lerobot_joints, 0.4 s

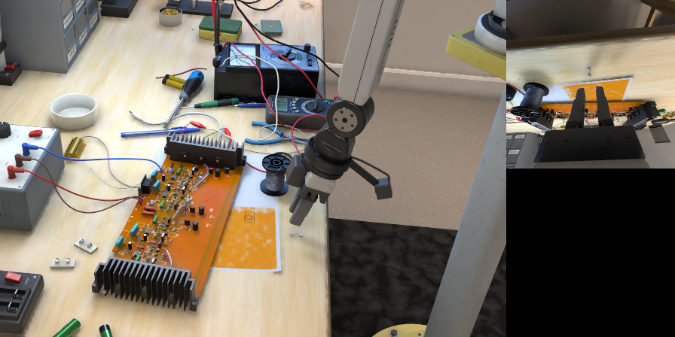R joints 6 53 119 59 -11 -23, 497 -72 50, 22 -19 -96, 67 74 1, 16. Camera 1078 443 698, -55 -59 -60, -76 65 6
{"j1.pos": 6.0, "j2.pos": 53.3, "j3.pos": 118.6, "j4.pos": 58.6, "j5.pos": -11.2, "j6.pos": -23.4, "grip.pos": 24}

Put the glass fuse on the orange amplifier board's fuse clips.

{"j1.pos": 5.3, "j2.pos": 55.4, "j3.pos": 117.3, "j4.pos": 61.1, "j5.pos": -12.5, "j6.pos": -22.2, "grip.pos": 24}
